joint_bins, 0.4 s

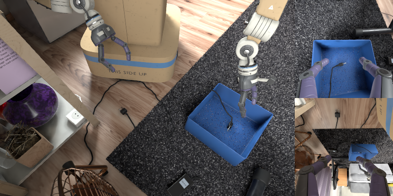R joints 46 17 -61 105 -34 -54 -41, 404 29 296, 36 53 -77, -83 56 0, 64, tips 0 -41 146, 0 40 146. L joints 81 57 -120 77 -11 -32 -109, 467 542 184, 43 31 -85, 78 -59 18, 80, tips 0 49 146, 0 -48 146. Torso joints 27. Camera 902 217 792, -57 -10 -82, -15 99 -1

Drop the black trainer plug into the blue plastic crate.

128 128 128 128 128 128 128 130 128 128 128 128 128 128 137 139 131 146 119 121 126 162 128 128 128 128 128 128 128
